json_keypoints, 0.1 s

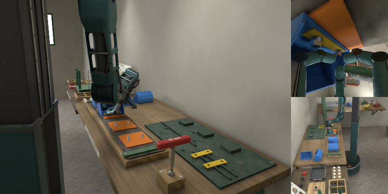R 97 388 916, -66 15 -73, -55 -76 34, 21, tips 0 -18 137, 16 9 137, -17 10 136. Base. Camera 107 -558 1242, 20 95 -26, 98 -19 4
{"arm": {"points": [176.4, 369.0, 1003.5, 108.0, 403.0, 908.8, 85.5, 372.2, 922.7], "thumb": [0.0, -17.6, 136.7], "index": [15.8, 9.1, 136.7], "middle": [-17.3, 10.0, 136.3]}, "base": [0.0, 0.0, 0.000]}

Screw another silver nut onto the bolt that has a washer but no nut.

{"arm": {"points": [181.4, 360.7, 1035.2, 119.7, 403.4, 936.4, 84.5, 355.2, 957.9], "thumb": [0.0, -31.6, 138.2], "index": [27.1, 15.8, 138.2], "middle": [-28.1, 16.2, 138.4]}}
